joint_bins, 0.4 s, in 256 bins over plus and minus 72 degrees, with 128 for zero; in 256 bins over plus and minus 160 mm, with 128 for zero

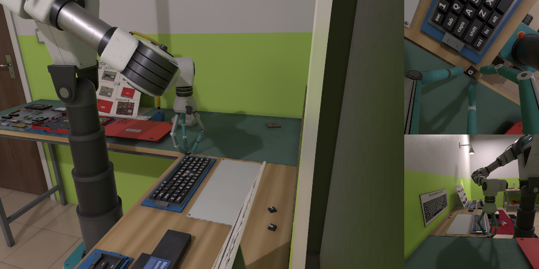R joints 60 6 -108 111 54 -83 -66, 310 148 20, 0 0 -100, -100 4 0, 35, tips 0 -24 199, 20 12 200, -20 12 200. Torso joints 486. Base. Camera 628 -825 474, -24 90 -37, 97 25 -3

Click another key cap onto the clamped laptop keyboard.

127 128 126 125 127 130 124 50 128 129 128 128 127 128 129 127 128 128 128 128 128
